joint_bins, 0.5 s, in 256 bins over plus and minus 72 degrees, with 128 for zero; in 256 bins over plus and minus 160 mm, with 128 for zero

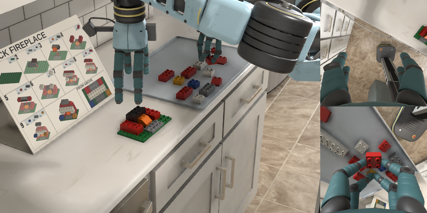R joints 5 118 -53 122 -84 27 82, 301 -454 1010, 16 6 -99, -37 93 0, 26, tips 18 -21 130, 19 21 131, -19 5 131, -19 -5 131. L joints 124 61 -108 102 108 -99 130, 453 290 1274, 0 0 -100, 0 -100 0, 112, tips 19 66 131, 19 -66 131, -19 -66 131, -19 66 131. Torso joints 873. Base. Camera 315 1206 1726, 8 -87 -48, -100 -8 -1

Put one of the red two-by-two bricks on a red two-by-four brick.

129 63 172 126 90 200 134 27 128 128 128 128 128 128 128 128 128 128 128 128 128 128 128 128 128 128 128 255 128 128 128 128 128 128 128 128 128 128 128 128 128 128 128 128
